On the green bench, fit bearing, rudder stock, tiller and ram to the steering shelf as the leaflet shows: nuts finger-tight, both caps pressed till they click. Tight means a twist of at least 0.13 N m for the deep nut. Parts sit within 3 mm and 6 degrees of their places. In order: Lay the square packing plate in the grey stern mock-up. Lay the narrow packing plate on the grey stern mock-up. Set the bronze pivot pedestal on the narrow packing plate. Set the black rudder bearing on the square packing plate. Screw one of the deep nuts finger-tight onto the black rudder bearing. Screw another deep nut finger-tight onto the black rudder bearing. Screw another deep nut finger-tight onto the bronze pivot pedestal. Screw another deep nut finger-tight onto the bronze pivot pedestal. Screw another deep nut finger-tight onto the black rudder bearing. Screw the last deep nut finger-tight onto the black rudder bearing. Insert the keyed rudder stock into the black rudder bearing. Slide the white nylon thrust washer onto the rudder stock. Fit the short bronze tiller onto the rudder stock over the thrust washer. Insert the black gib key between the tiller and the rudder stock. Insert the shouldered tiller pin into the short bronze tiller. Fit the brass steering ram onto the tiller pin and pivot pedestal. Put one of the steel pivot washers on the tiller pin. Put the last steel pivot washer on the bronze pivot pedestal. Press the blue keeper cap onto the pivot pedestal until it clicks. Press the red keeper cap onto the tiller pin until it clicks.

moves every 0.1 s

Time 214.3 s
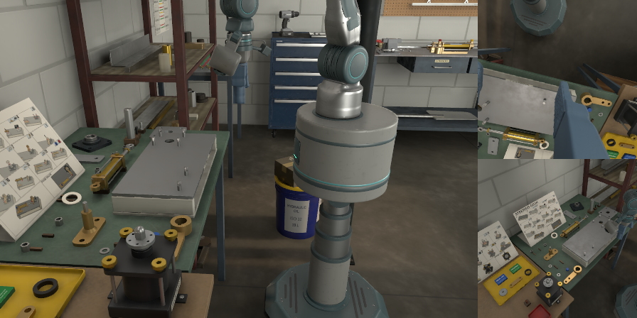C524 R499581519500600500489499401090e565467569

R501499501
R501501501
R501508501e499509500
R501517501e500518500
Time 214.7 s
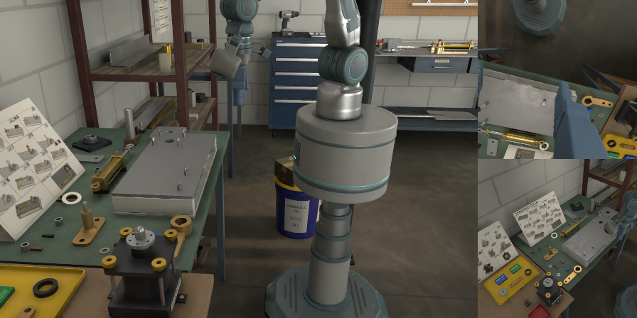C524 R499584519500600500489499401090e564468568

R502522501e499523499
R502522501e499522499
R501520501e499521499
R501515501e501520501
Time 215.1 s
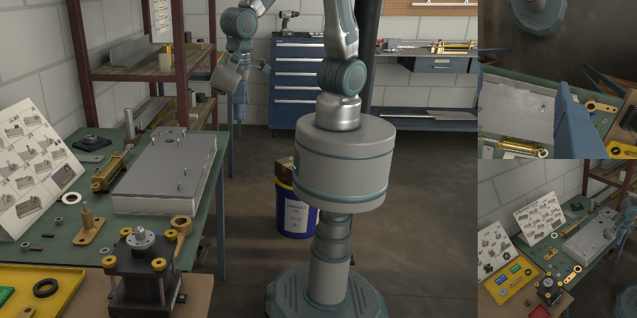C524 R499593519500600500489500401090e564478568

R501507501e502512501
hold
hold
hold
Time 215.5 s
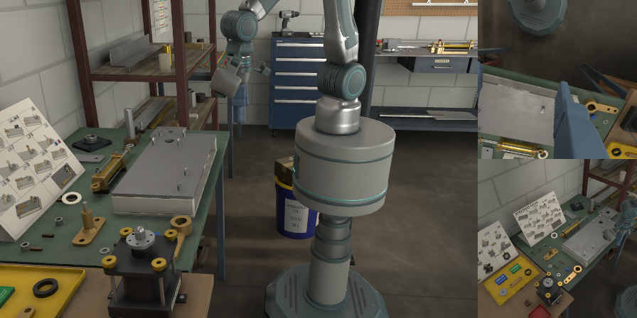C524 R499594519499600499489499401090e565481569

hold
R495503512500500500483
R488508525
R481512537499500500500
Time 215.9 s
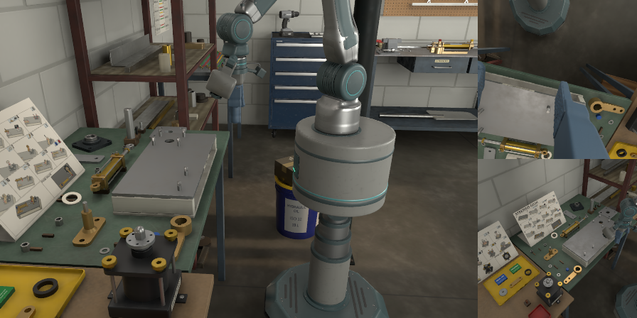C524 R495597526500600499489499401080e563481569

R477513544
R474512548
R473511550500500501500
R473508550499499501500
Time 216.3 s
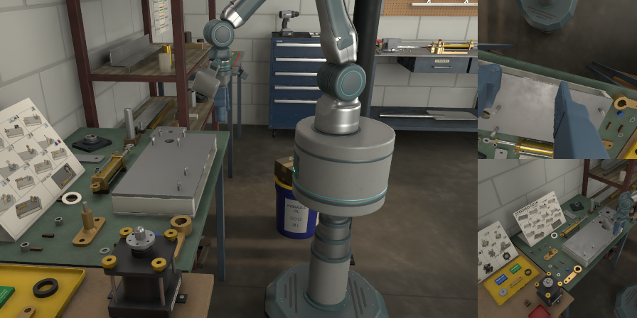C524 R485602544500600498489498401073e557482573

R473506550
R473505550
R473505551
R472504551500500501500
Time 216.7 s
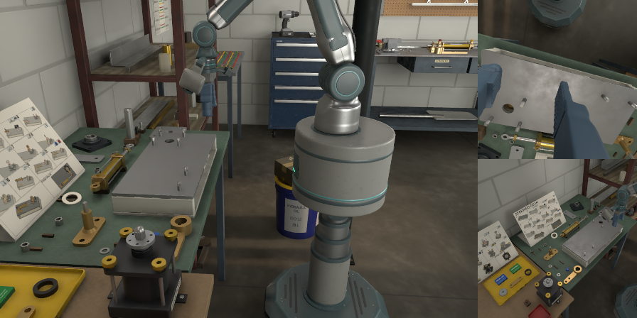C524 R473605566500600497490496401073e549484579

R472504550
R473504550
R473504550500500500500
R472505550
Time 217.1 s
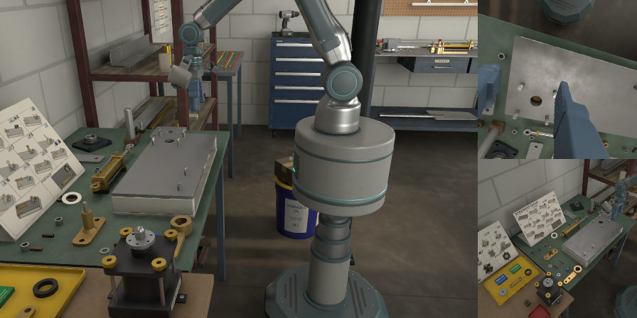C524 R461607587500600495490495401073e539489587

R472508550
R473512548500499501500
R474517547
R475522545
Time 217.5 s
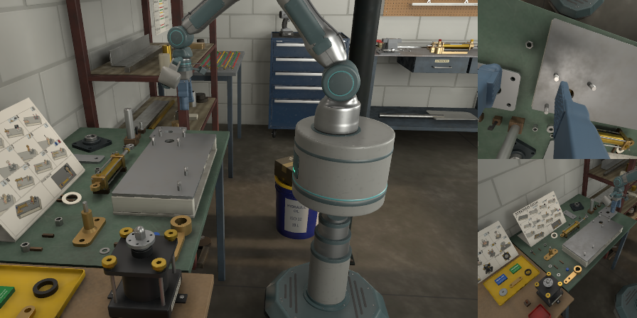C524 R447614611500600494491494401073e527497596

R476527543
R477530541500500501500
R478532540
R478533540
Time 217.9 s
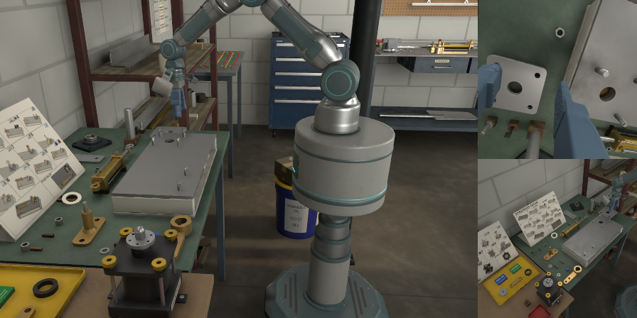C524 R437628629500600493491493401073e514510607

R477533539
R477533539500500501500
R479531537
R483525530
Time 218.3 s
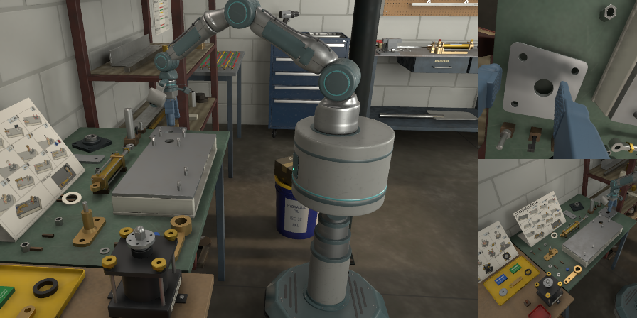C524 R427642646500600492491492401073e504528618

R488518521
R494509510
hold
hold
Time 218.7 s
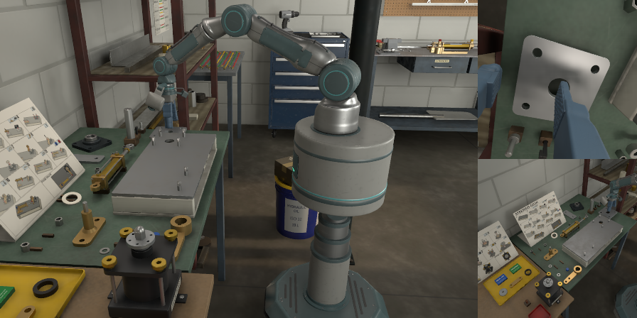C524 R425646651499600493491493401073e502535621

hold
R500499499500499500500
R499502500
R498507501
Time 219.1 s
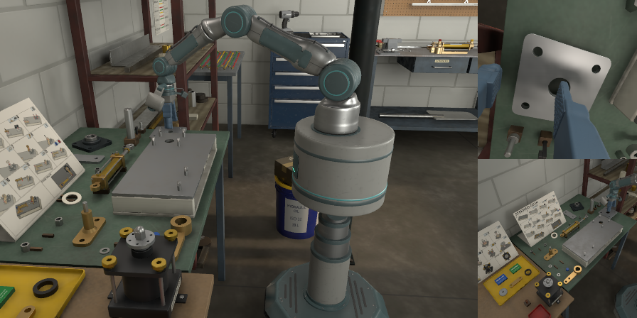C524 R424647651500600493492493401073e501536621

R498508501
R499507500
R501505499
R501505499
